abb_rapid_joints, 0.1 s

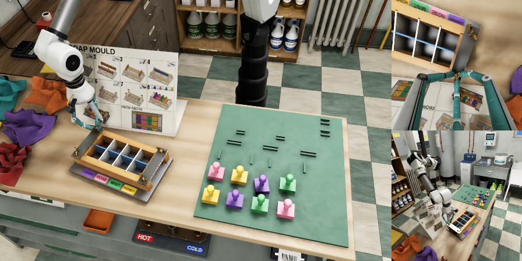R joints 56 138 -113 80 -47 54 -88, -99 -774 82, 0 0 -100, -99 -15 0, 10, tips 0 -12 200, 9 6 201, -10 6 201. Torso joints 397. Base. Camera 708 -1007 914, -49 42 -76, 70 71 -6
MoveAbsJ [55.6,138.0,-113.3,79.5,-47.4,53.6,-87.6], vmax, fine, tool0;
g_MoveTo 10.0;
Set_thumb [0.0,-12.2,199.7];
Set_index [9.1,5.6,200.9];
Set_middle [-9.6,5.9,200.5];
Set_torso [396.9];
Set_base [0.0,0.0,0.0];

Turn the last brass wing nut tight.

MoveAbsJ [55.8,137.8,-113.5,79.4,-47.4,53.6,-87.6], vmax, fine, tool0;
g_MoveTo 10.5;
Set_thumb [0.0,-13.2,199.7];
Set_index [9.3,5.7,200.9];
Set_middle [-10.3,6.0,201.0];
